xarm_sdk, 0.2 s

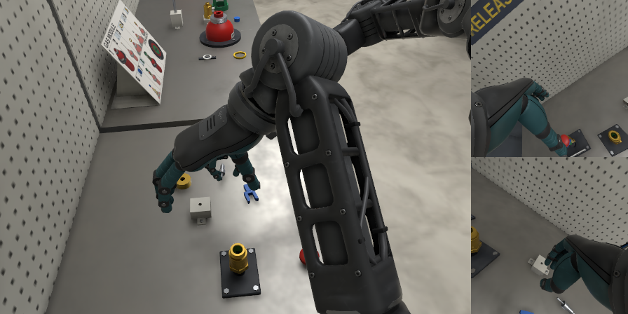R 485 -325 1002, 0 6 -100, 100 6 0, 29, tips 16 25 124, 24 68 125, 6 68 125, -10 40 66. L 509 -12 1300, 0 0 -100, -100 0 0, 96, tips 15 12 123, 21 -106 124, 4 -106 125, -13 -107 122. Base. Camera 486 322 1669, -3 -73 -69, -100 8 -5
right.set_servo_cartesian([484.8, -324.6, 1002.2, 179.7, -3.6, 93.5])
right.set_gripper_position(253)
right.move_thumb(15.5, 24.7, 124.5)
right.move_index(23.5, 68.3, 125.3)
right.move_middle(6.2, 68.3, 125.2)
right.move_ring(-10.0, 40.4, 65.6)
left.set_servo_cartesian([508.7, -12.4, 1299.7, -180.0, -0.1, -90.0])
left.set_gripper_position(850)
left.move_thumb(15.1, 12.0, 123.1)
left.move_index(21.1, -105.7, 124.2)
left.move_middle(4.0, -106.2, 125.3)
left.move_ring(-12.5, -106.9, 121.6)
base.move(0.0, 0.0, 0.0)

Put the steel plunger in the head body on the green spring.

right.set_servo_cartesian([488.1, -378.7, 992.2, 179.5, -4.6, 90.5])
right.set_gripper_position(252)
right.move_thumb(15.6, 24.8, 124.5)
right.move_index(23.5, 68.4, 125.9)
right.move_middle(6.2, 68.1, 125.1)
right.move_ring(-10.0, 40.4, 65.7)
left.set_servo_cartesian([508.6, -12.2, 1299.6, -180.0, 0.0, -90.0])
